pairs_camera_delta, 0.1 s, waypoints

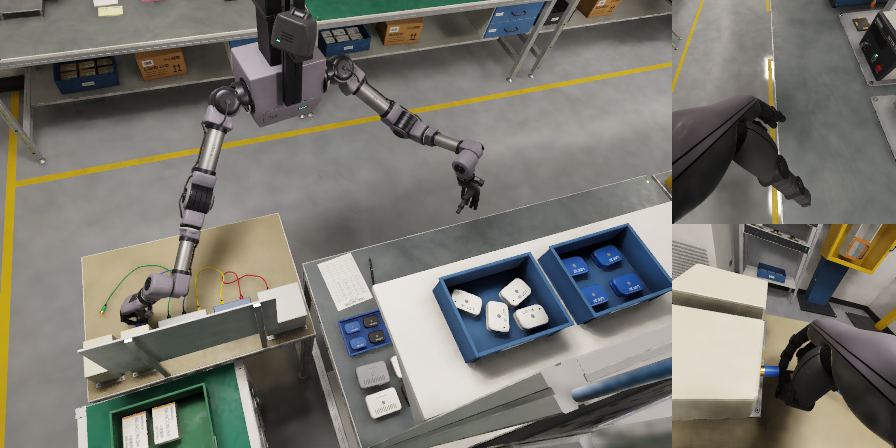R -694 347 1499, -8 75 66, -100 -8 -3, 0, tips 14 38 109, 21 51 110, 5 44 65, -12 42 58, -28 40 52. L 519 -62 1709, -18 89 42, -71 18 -68, 96, tips 15 12 123, 26 -106 124, 5 -106 125, -16 -106 122, -40 -102 103. Base. Camera 1561, 9 -51 -85

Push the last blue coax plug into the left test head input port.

R: position x=+2 y=+2 z=-1 rotation rx=-0.7 ry=+0.0 rz=-0.6 grip=+1 thumb thumb_x=+4 thumb_y=+17 thumb_z=-10 index index_x=-1 index_y=-17 index_z=-12 middle middle_x=+0 middle_y=+1 middle_z=-1 ring ring_x=+0 ring_y=+0 ring_z=-1 little little_x=+0 little_y=+0 little_z=-1 | L: position x=+1 y=+3 z=-3 rotation rx=-0.2 ry=+0.0 rz=+0.0 thumb thumb_x=+0 thumb_y=+0 thumb_z=+0 index index_x=+0 index_y=+0 index_z=+0 middle middle_x=+0 middle_y=+0 middle_z=+0 ring ring_x=+0 ring_y=+0 ring_z=+0 little little_x=+0 little_y=+0 little_z=+0 | base forward=+0 left=+0 turn_left=+0.1
